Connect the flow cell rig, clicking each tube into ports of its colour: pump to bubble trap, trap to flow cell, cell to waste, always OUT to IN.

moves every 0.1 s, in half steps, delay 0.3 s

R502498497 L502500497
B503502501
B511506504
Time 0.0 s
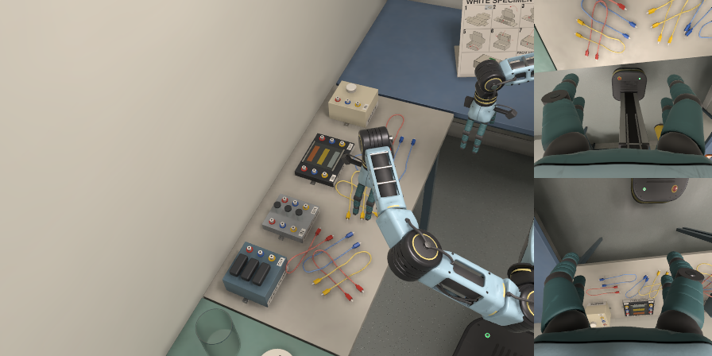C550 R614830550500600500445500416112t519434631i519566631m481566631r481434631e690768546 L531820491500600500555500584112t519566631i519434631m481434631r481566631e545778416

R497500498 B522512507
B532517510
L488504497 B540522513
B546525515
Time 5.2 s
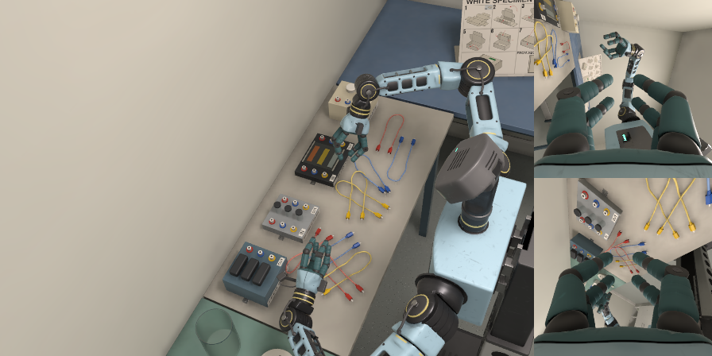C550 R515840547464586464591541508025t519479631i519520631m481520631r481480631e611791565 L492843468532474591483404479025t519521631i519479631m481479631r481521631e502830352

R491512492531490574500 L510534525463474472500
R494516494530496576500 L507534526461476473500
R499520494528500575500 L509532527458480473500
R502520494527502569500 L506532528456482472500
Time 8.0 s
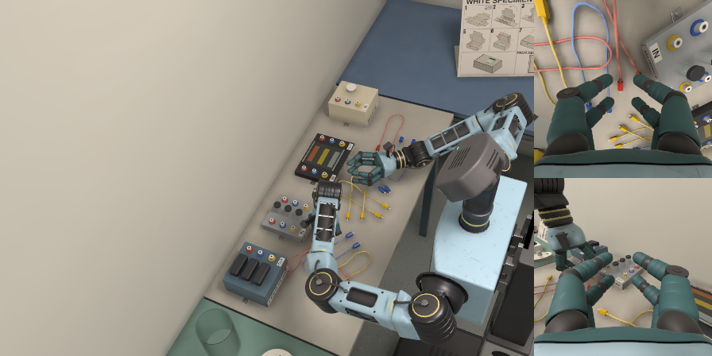C550 R522862547403500477477500597025t519479631i519520631m481520631r481480631e640821558 L494884507491599506448490585025t519521631i519479631m481479631r481521631e495831426

hold
hold
hold
hold
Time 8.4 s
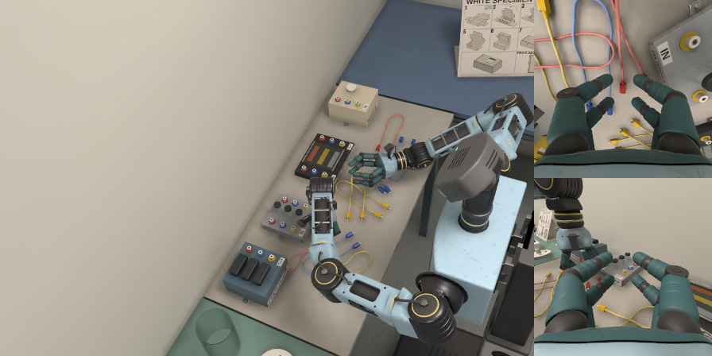C550 R522864548403500477477500597025t519479631i519520631m481520631r481480631e640822558 L494887508497600497446500584025t519521631i519479631m481479631r481521631e500831433

hold
R503496495 L503498495
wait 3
L499498497
hold
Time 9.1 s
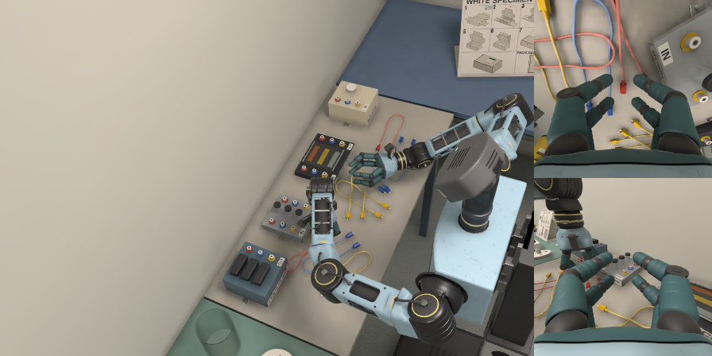C550 R522864547403500477477500597025t519479631i519520631m481520631r481480631e640822558 L494887508496600498446500584025t519521631i519479631m481479631r481521631e500831432

hold
L501510498498500503500t500497499i500504499m500505499r500496499
L501524498497500505500t500487495i500520492m500520492r500480492
L501538498496500507500t500496499i500507498m500507498r500493498
L501544498496500507500t500486495i500522490m500521490r500478490
L501542498498500506500t500501501i500501501m500501501r500499501
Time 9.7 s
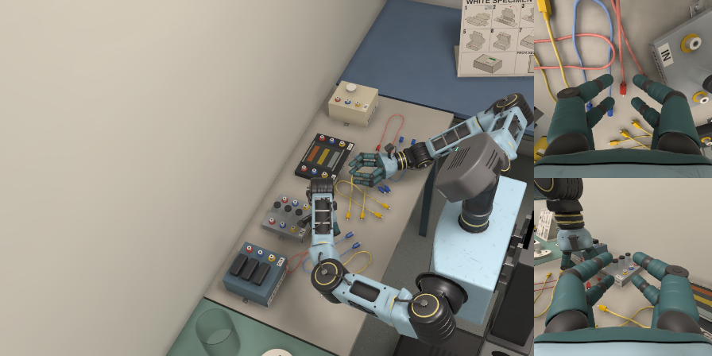C550 R522864547403500477477500597025t519479631i519520631m481520631r481480631e640822558 L494888508496600497446500584021t519519630i519481630m481482630r481518630e500831432

L499536497500500504500t500506503i500490505m500490505r500510505
L499528497
L499518497
L499510497
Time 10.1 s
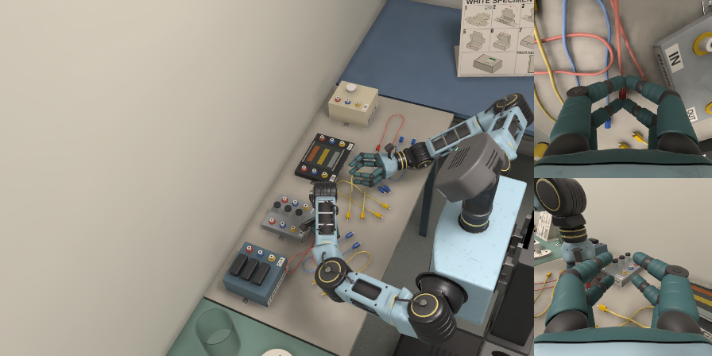C550 R523864547403500477477500597025t519479631i519520631m481520631r481480631e640822558 L494895508492600495446500584000t519511628i519495626m481493627r481507627e502833434

hold
Lt500496500i500505500m500504500r500495500
hold
Lt500496500i500505500m500505500
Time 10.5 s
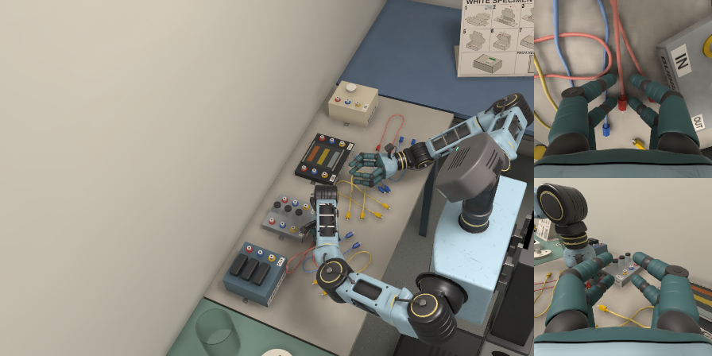C550 R523864547403500477477500597025t519479631i519520631m481520631r481480631e640822558 L493898508492599495446500584017t519517631i519484631m481484631r481516631e503834434

Lt500496500i500505500m500505500r500495500
Lt500496500i500505500m500499500r500500499
Lt500496500i500505500m500499500r500500499
Lt500496501i500506500
